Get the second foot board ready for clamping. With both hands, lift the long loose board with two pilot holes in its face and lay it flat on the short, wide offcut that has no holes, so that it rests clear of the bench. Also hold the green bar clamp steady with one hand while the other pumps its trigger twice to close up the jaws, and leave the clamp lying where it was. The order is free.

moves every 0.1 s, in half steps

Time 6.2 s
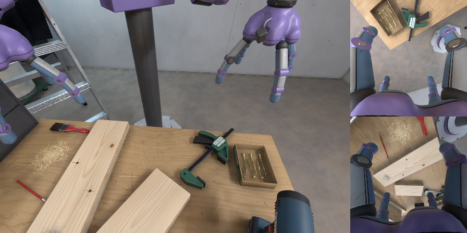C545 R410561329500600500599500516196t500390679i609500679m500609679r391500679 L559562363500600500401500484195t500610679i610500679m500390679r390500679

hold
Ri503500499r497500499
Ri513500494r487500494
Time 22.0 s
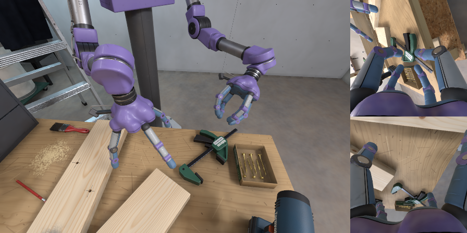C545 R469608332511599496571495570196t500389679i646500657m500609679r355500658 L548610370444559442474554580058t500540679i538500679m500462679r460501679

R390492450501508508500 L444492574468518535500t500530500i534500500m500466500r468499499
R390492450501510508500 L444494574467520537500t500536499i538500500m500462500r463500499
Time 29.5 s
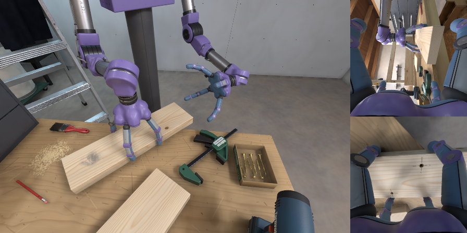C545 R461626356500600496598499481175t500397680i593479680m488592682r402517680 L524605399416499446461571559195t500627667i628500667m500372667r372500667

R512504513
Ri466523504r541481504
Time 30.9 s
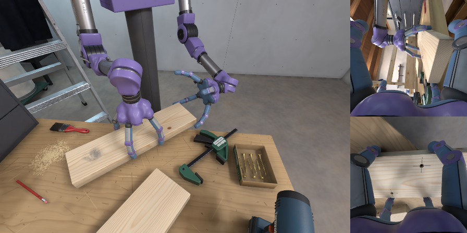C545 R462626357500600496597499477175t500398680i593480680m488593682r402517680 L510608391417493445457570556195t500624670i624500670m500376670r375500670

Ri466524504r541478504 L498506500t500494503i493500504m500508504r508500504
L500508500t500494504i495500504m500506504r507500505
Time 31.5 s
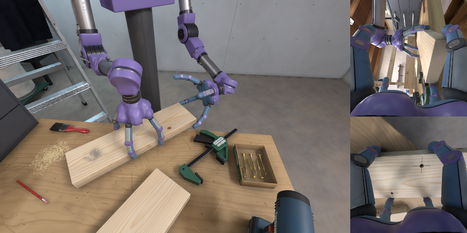C545 R462626357500600496597499477175t500398680i593480680m488593682r402517680 L510610391417493444457571556195t500614676i613500677m500386677r383499674

Lt500490502i480500505m500520505r524501507
Lt500493502i487500503m500513503r516501505
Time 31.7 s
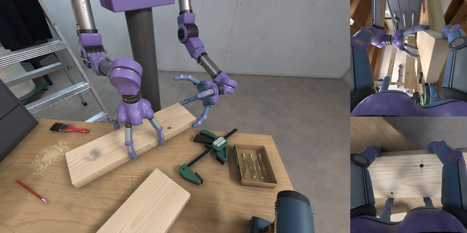C545 R462626357500600496597499477175t500398680i593480680m488592682r402517680 L510610391417493444457571556195t500611676i604500678m500395679r390498676

Lt500494502i489500503m500511503r516502505
Lt500494501i493500501m500507501r516504504
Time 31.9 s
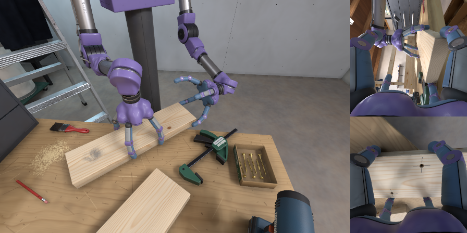C545 R462626357500600496597499478175t500398680i593480680m488592682r402517680 L510610391417494444457571556187t500609677i597500680m500403680r392497677

Rt499523504i466526504m516464502r541476504 Lt500482506i477500504m500523504r533504507
Lt500475505i478500502m500522502r534505506
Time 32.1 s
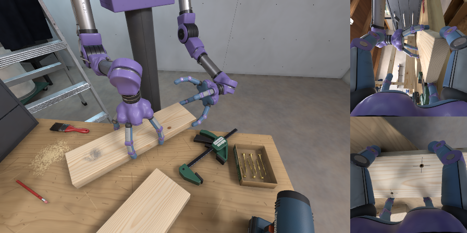C545 R462626357500600496597499478175t500398680i593480680m488592682r402517680 L510610391417494444457571556178t500609677i589500682m500410682r393496677

Lt500474505i482500501m500518501r534506505
L500494498r533510505
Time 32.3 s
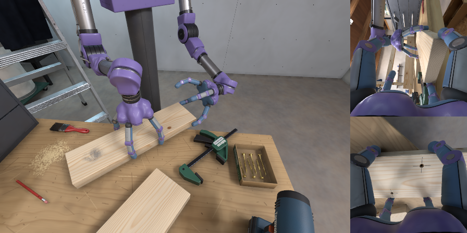C545 R462626357500600496597499478175t500398680i593480680m488593682r402517680 L510611392417494445457570557159t500604678i574500683m500425683r395491678

Lt500479504i498500500r532514505
Lt500485504i509500500m500492500r523515505
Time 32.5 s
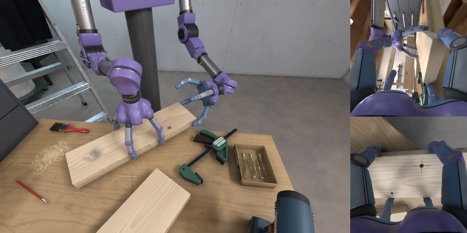C545 R463626357500600496597499478175t500398680i593480680m488593682r402517680 L510611392417494445457570557157t500604678i572500683m500428683r395490678

R501498504t499523504r541475504 L500490498t500490503i516500499m500484499r516515504
R503486504496504501500 L502482500t500491502i518500498m500482498r513514503
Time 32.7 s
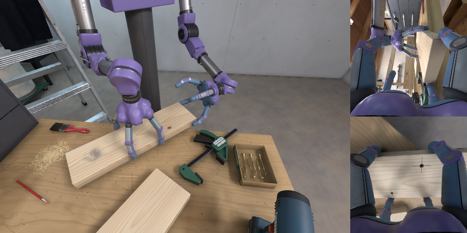C545 R463626357500600496597499477175t500398680i593480680m488592682r402516680 L510610392417494445457570557166t500607678i580500683m500421683r394491677

R505470505 L504472501t500491503i515500498m500485498r511512503
R509452505494502503500t499523504i467527504m517464502r541474504 L506462503t500491503i510500498m500489498r510510503
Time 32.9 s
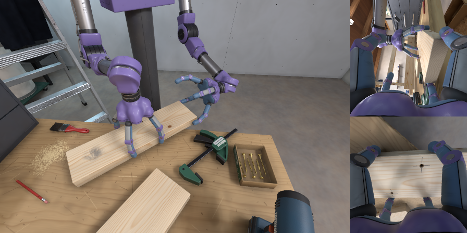C545 R463624358501600497597498477176t500398680i593480680m488592682r402516680 L511607392417494445458570557179t500609677i590500682m500410682r393493677

R512442502 L508456503t500491503i507500499m500492499r509509503
R516436498494500503500 L510454503t500489503i502500499m500498499r510509503
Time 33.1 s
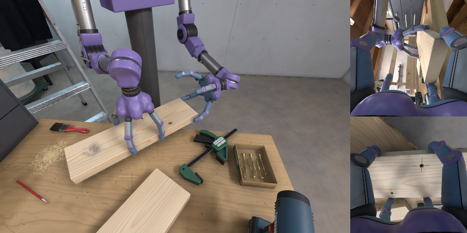C545 R464619358500600496597499477176t500397680i593480680m488592682r402516680 L512603392417494445458571557185t500609677i595500681m500405681r393494677

R515444494 L510460501498496502500t500484504i494500501m500507501r517510504
R515456494496498503500 L510468499t500479505i483500502m500518502r526511505
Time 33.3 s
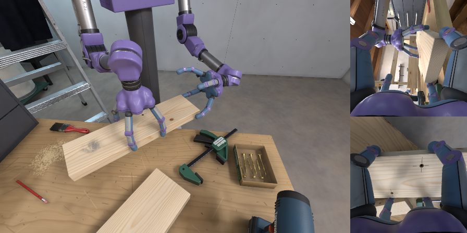C545 R465613358500600495597499477176t500397680i593480680m488592682r402516680 L513598392417494444457571556182t500607677i594500681m500406681r394494677

R513470494 L508482499500498502500t500476505i478500502m500522502r533512505
L504492499m500517501r533514505
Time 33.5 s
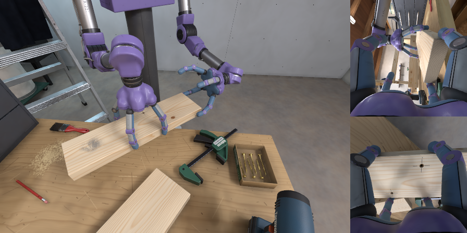C545 R467611357500600495598499478176t500397680i593480680m488592682r402516680 L514596392417494444457571556166t500605678i581500682m500419682r395491677

L500498500r532516505
Lt500483503i503500500m500497500r525517505
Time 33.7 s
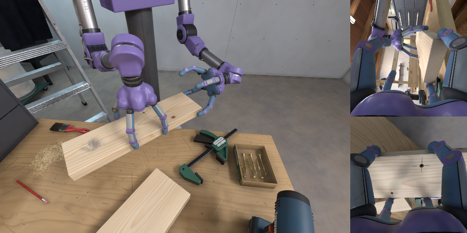C545 R467611357500600495598498478176t500397680i593480680m488592682r402516680 L514596392417494444457570556157t500604678i573500683m500427683r396490677

Lt500488503i512500500m500487500r518517505
R503494492498500502500t499523504i467528503m518464502r542473504 L499498492t500491503i517500499m500482499r513515504
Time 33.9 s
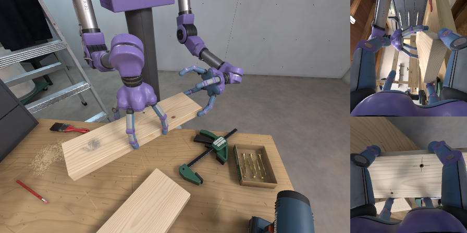C545 R467611357500600495598498478176t500397680i593480680m488592682r402516680 L514596392417494444457571556163t500605678i578500683m500422683r395490677

R507494477498498502500t499523504 L502500482500496500500t500492502i516500498m500484498r511514503
R514494456498496502500t499523504m519464502 L503502463500492500500t500493502i512500498m500488498r509512503
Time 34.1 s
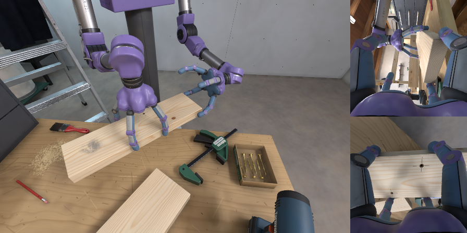C545 R468611355500600495598499479176t500397680i593480680m488592682r402516680 L515595390418494444457571556176t500607677i589500682m500411682r394491677

R520496437496492503500t499523504 L505504451500490502500t500493502i508500498m500492498r508511503
R524494422496490501500t499523504 L508502438500488502500i506500499m500494499r508510503
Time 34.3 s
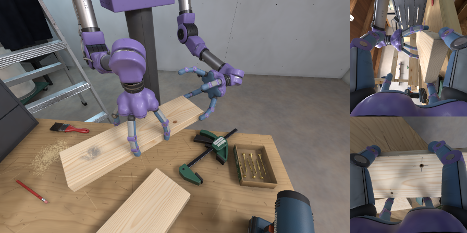C545 R469611348500600495598499482176t500397680i593480680m488592682r402516680 L515596385419494441455571554182t500607677i595500681m500405681r393493677

R525494416498490500500t499523504 L507502434500488500500t500488503i498500500m500502500r514511503
R525494414496490501500t499523504r542472504 L507504432500488500500t500484504i488500502m500512502r522511505
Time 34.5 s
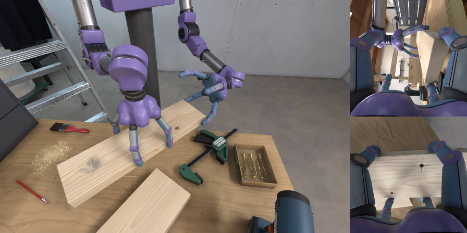C545 R472612339500600496599499486176t500397680i593480680m488592682r402516680 L516596378422493438452571552183t500606677i597500680m500403680r392494677

R525494414496490501500t499523504 L507504432500488500500t500478505i478500503m500523503r533512506
R525492414496490501500t499523504 L505502433500486500500t500478505i479500502m500521502r535512506
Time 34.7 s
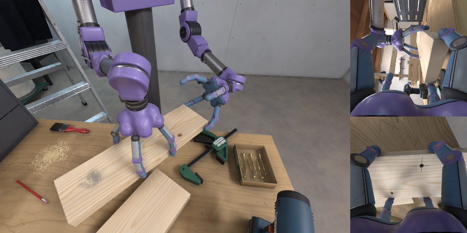C545 R474612330500600496599499490176t500397680i593481680m488592682r401516680 L517597370425493435450571550170t500605678i585500682m500414682r393493677

R525492414496490501500t498523504 L505502433500486500500t500479504r534514506
R523494416496488501500t498523504m520464502 L503502431500486500500
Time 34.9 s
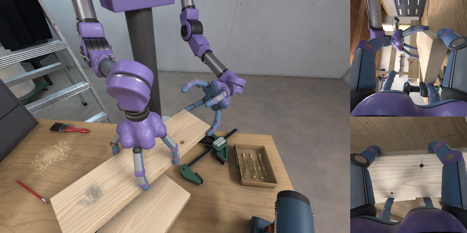C545 R477612321501600496600499494176t500397680i593481680m488592682r401516680 L518597363427493432448571548157t500603679i574500683m500426683r394491677

R523494414496488501500t498523504 L501500431500484500500t500484503i504500500m500495500r527516505
R521492418496488501500t498523504 L497500436500484500500t500488503i512500500m500488500r520517505
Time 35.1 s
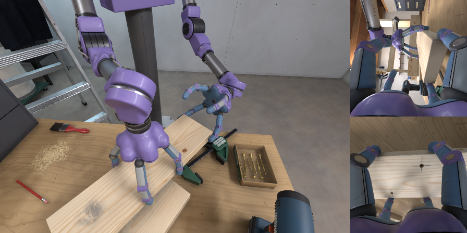C545 R479613312502600496600498499176t500397680i593481680m488592682r401516680 L518597356431493428446570546158t500604678i573500683m500427683r395490677

R521492429494490501500t500524504i465519504m512465502r541484504 L498500444500486500500t500491503i516500499m500484499r516516504
R518494437494490501500 L497502452500488500500t500492503i515500498m500485498r513514504
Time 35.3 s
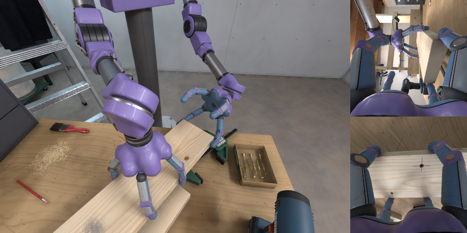C545 R481613304502600496600498503176t500398680i593481680m488593682r401516680 L518597350434494425444570544169t500606678i583500683m500417683r394491677

R514500452496492501500 L497508462498490500500t500492502i512500497m500488497r511513503
R510508466 L496512474500492500500t500492502i509500498m500491498r509511503
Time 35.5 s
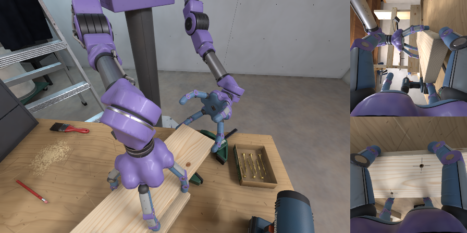C545 R482614299502600496600498507175t500398680i592481681m487593682r401516680 L518598345437493423442571541179t500607677i591500681m500409682r394492677

R508512485496498501500 L498512488t500493502i507500498m500494498r508510502
R505508495 L499508496t500490503i499500500m500501500r514511504
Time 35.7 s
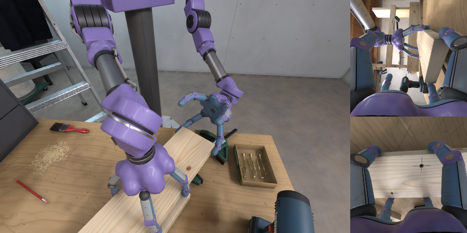C545 R483616297502600497600498508175t500398680i592481681m487593682r401517680 L518600344438494422442571541183t500608677i595500680m500404680r393493677

R504502497 L500504500t500484504i491500502m500509502r520511505
Lt500478505i481500503m500519503r530512506
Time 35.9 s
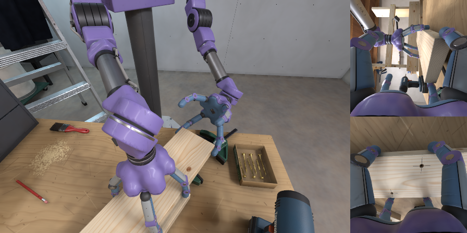C545 R483616297502600496600499508175t500398680i592480681m487593682r401517680 L518600344438494422442571540180t500607677i593500681m500407681r393494677

Lt500476505i479500502m500521502r534512506
Ri466520503m514465502r541482504 Lr534513505
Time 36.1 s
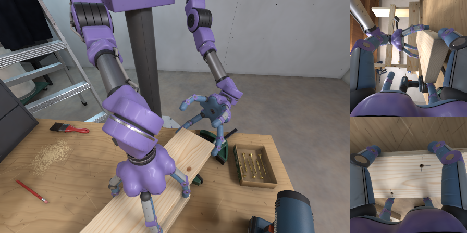C545 R483616297502600496600498508175t500398680i592481681m487593682r401517680 L518600344438494422442571541165t500605678i580500683m500420683r394492677

R502506498t500516504i476514504m507474503r530489505 Lt500485503i495500500m500505500r524508505
Rt500505502i493504502m503493502r508497503 Lt500496501i506500500m500494500r506504502
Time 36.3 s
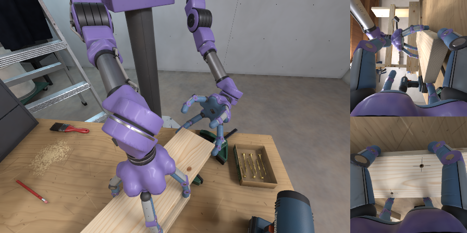C545 R483616297502600496600498508176t500398680i593480681m487593682r401517680 L518601344438494422442570541158t500604678i573500683m500426683r395491677

Rt500499500i501500500m500501500r499500500 L500496498t500502500i511500500m500489500r498502500
Rt500497500i503500501m500503501r497499501 Lt500504500i512500500m500489500r497502500
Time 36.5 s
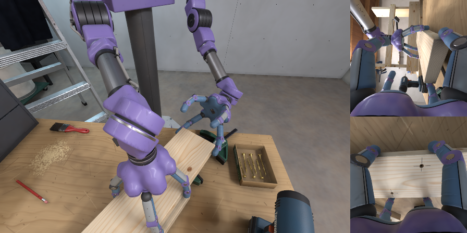C545 R483616297502600496600499508178t500397680i594480680m486594682r399519679 L518600344438494422442570541167t500607677i579500683m500421683r392491677

Rt500494499i506502501m502505500r495497500 Lt500501500i507500500m500493500r499502501
Rt500483494i523509493m506524491r480491492
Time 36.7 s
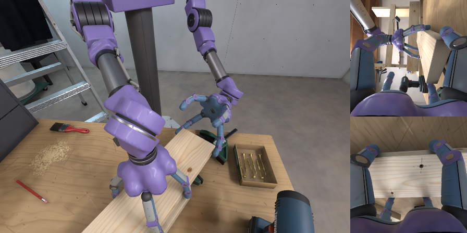C545 R483617297502600495600499508184t500394680i598479681m486597682r396518679 L518600344438494422442570541175t500610677i585500683m500415683r389492676

Rt500477487i537518482m508538480r468483482 Li501500500
Ri534516481m512532482r467484479 Lt500500501
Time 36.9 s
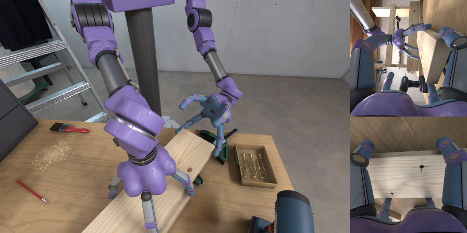C545 R483617297502600495600499508196t500380674i615489675m491616675r381509673 L518600344438494422442570540175t500609677i586500683m500414683r389492677

Rt500490493i514511491m508513492r488491492 Lr503501501
Rt500499498i500504499m505500500r503497501 Lr503502501
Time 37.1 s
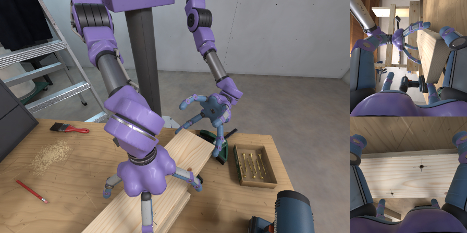C545 R483617297502600495600499508196t500371667i632498664m499631665r368501664 L518600344438494422442570540176t500610678i586500683m500414683r389492677

Rm501496502 Lt500499500
Ri497501502
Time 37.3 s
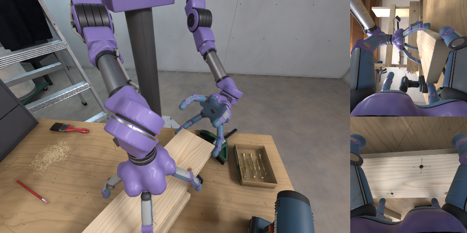C545 R483617296502600495600499508196t500372667i629499666m500628667r371500666 L518600344438494422442570540176t500609678i586500683m500414683r390492677

Rr502500501 Lt500503499i511500500m500489500r498503501
Rr501500501 L500498500t500503500i516500498m500484498r499506502
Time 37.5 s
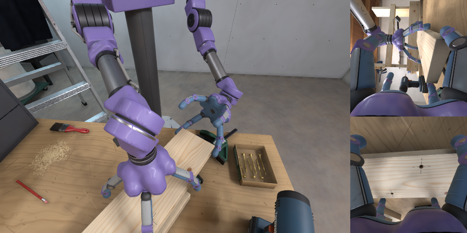C545 R483617296502600495600499508196t500372667i628500667m500627667r372500666 L518600344438494422442570540183t500611677i592500683m500408683r388493677

R500502500 L500496500t500504499i517500497m500483497r499507501
L498494500t500504498i515500496m500485496r497508499
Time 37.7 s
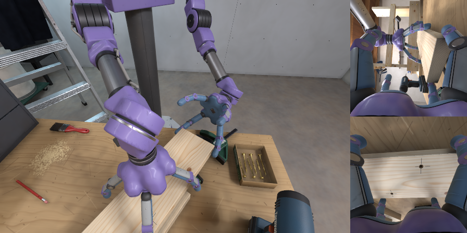C545 R483617296502600495600499508196t500372667i628500667m500627667r372500667 L518599344438494422442571540195t500614677i602500681m500398681r387497677

L498492500t500504499i512500496m500488496r497508498
L500490500t500506497i512500495m500488495r492506495
